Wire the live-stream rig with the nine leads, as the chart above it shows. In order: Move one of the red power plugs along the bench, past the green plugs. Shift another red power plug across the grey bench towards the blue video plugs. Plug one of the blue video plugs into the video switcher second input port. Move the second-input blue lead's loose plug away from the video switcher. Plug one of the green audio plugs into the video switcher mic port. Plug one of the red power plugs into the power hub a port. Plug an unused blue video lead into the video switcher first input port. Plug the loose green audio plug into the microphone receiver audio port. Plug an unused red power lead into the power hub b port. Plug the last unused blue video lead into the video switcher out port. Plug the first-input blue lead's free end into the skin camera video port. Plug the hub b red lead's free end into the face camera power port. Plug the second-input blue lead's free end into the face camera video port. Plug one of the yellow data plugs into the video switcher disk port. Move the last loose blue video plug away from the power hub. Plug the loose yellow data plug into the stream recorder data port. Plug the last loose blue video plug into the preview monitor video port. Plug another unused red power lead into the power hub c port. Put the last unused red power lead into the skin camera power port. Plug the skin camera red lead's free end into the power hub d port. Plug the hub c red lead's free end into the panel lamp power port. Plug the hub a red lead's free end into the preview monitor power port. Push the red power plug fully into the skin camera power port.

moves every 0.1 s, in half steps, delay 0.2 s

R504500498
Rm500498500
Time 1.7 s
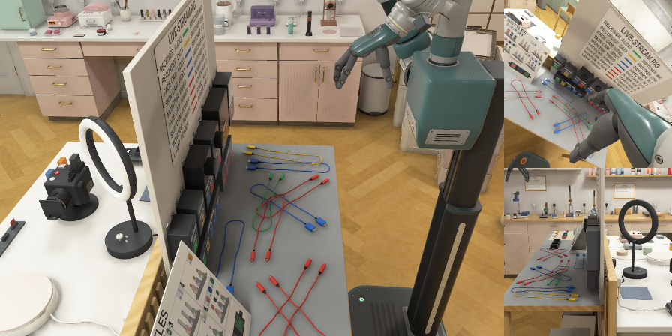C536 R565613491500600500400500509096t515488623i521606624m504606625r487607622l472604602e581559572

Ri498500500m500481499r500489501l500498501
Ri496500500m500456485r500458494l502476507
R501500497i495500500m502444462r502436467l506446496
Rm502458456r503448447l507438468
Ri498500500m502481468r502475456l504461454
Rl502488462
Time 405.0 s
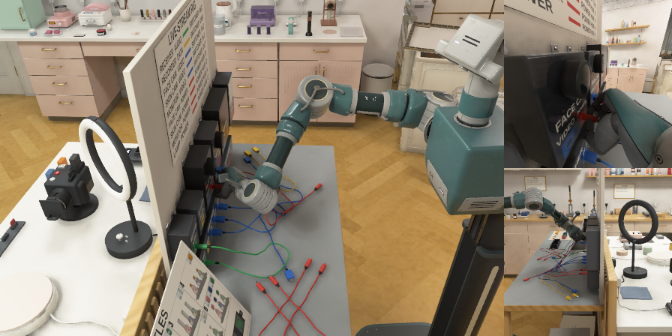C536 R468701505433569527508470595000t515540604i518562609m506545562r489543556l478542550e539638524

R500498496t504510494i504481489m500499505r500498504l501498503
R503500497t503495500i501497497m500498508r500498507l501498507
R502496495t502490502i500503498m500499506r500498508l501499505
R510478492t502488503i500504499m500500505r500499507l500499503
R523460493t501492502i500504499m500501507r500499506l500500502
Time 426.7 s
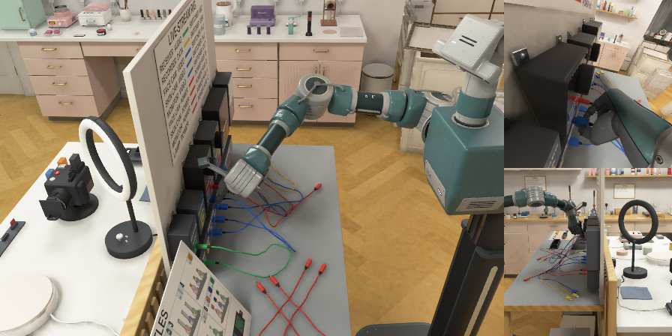C536 R472696491457589513519495598006t517532625i516561627m506545563r490543555l478542551e539634520

hold
hold
hold
hold
hold
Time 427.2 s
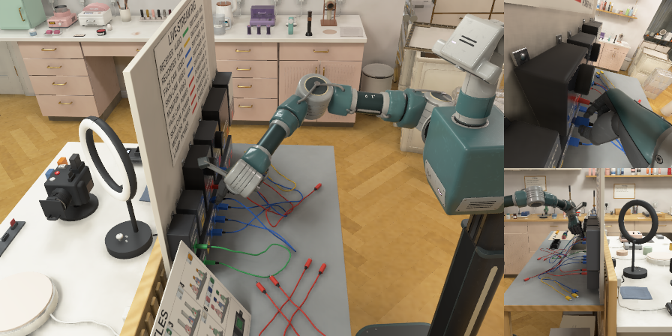C536 R472696491457589513519495598007t516531625i516561627m506545563r490543555l478542551e539634520

hold
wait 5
Rt500512497
hold
hold
hold
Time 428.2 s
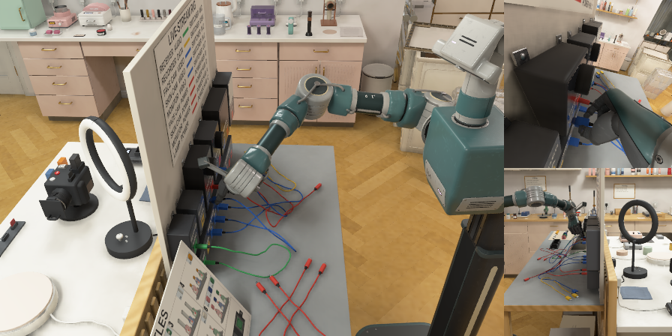C536 R472696491457589513519495598007t515531625i516561626m506545563r490543555l478542551e539634520

R527502493501494508500
R552512485500490515500
R559536471496486517500t501512497i501488496
R551562457497482514500t501513496i502486495
R543584447498480512500t501511497i502488496
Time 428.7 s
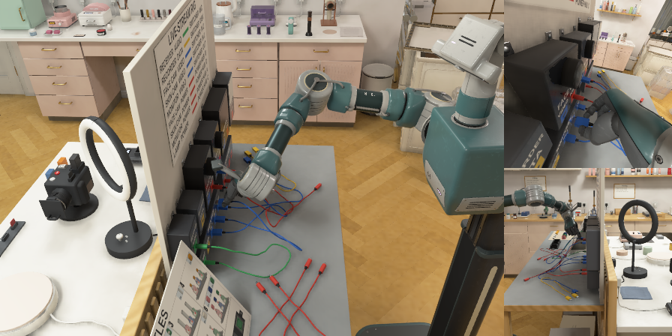C536 R479698489450586510515497599007t515531625i516561626m506545562r490543555l478542551e540633523

R536590446498482510500i502489497
R527594456499486507500r500500501l501499500
R522594465499488507500m500500501
R514586477
R509574485499496503500t500512497i501488496
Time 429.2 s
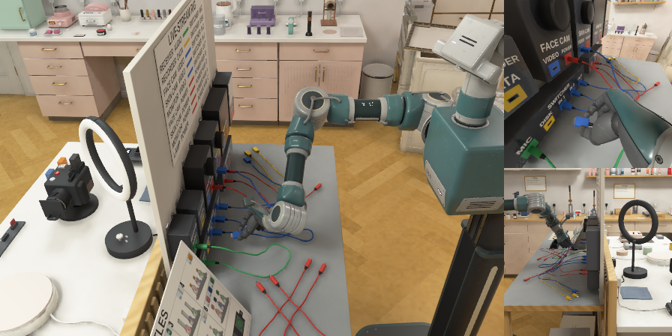C536 R488721476441581500500499600007t515530625i516561626m506545563r490543556l478542551e538643519

R505558491t500511497i501489496
R503542497e503542497
R502522499t501511497
hold
hold
